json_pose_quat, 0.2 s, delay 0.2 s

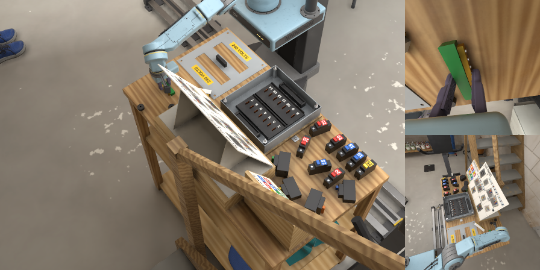R 727 175 14, 1 0 -100, 100 -2 1, 27. Base. Camera 1259 1343 1613, -28 -46 -84, -80 59 -6
{"arm": {"position": [0.727, 0.175, 0.014], "rotation": [0.001, 0.716, 0.698, 0.004], "gripper": 0.027}, "base": [0.000, 0.000, 0.000]}

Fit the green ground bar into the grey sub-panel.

{"arm": {"position": [0.723, 0.175, 0.023], "rotation": [0.001, 0.694, 0.720, 0.004], "gripper": 0.000}}
